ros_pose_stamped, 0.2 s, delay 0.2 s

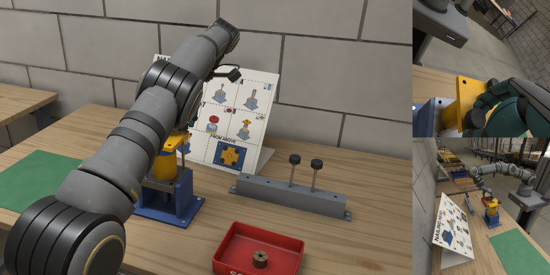R 526 83 221, 0 0 -100, -75 66 0, 31, tips 12 17 104, 20 61 105, 5 61 106. Base. Camera -177 -264 605, 82 33 -47, 38 -92 0
pose: {position: {x: 0.5256, y: 0.0827, z: 0.2206}, orientation: {x: -0.414, y: 0.910, z: 0.000, w: 0.000}}
gripper: {position: 0.0310}
thumb: {thumb_x: 0.0123, thumb_y: 0.0174, thumb_z: 0.1045}
index: {index_x: 0.0202, index_y: 0.0608, index_z: 0.1053}
middle: {middle_x: 0.0052, middle_y: 0.0611, middle_z: 0.1055}
base: {forward: 0.0000, left: 0.0000, turn_left: 0.000}

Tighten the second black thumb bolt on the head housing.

pose: {position: {x: 0.5256, y: 0.0822, z: 0.2211}, orientation: {x: -0.398, y: 0.917, z: 0.000, w: 0.000}}
gripper: {position: 0.0086}
thumb: {thumb_x: 0.0123, thumb_y: 0.0224, thumb_z: 0.1045}
index: {index_x: 0.0202, index_y: 0.0558, index_z: 0.1053}
middle: {middle_x: 0.0052, middle_y: 0.0541, middle_z: 0.1056}
base: {forward: -0.0001, left: -0.0001, turn_left: 0.000}
